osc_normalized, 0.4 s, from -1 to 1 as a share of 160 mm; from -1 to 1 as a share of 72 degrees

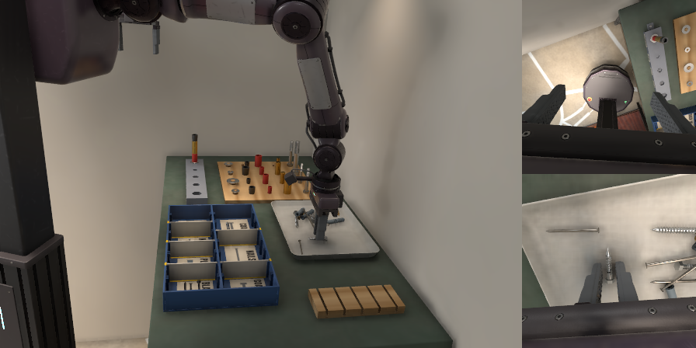R 226 -603 26, -1 1 -100, 94 33 0, 17. L 511 35 396, 0 0 -100, 0 -100 0, 110. Base. Camera -765 -666 571, 90 20 -37, 24 -97 6

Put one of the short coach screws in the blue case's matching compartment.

[0.001, 0.002, -0.048, 0.000, 0.000, 0.000, 0.69, 0.000, 0.000, 0.000, 0.000, 0.000, 0.000, -1.00, 0.000, 0.000, 0.000]
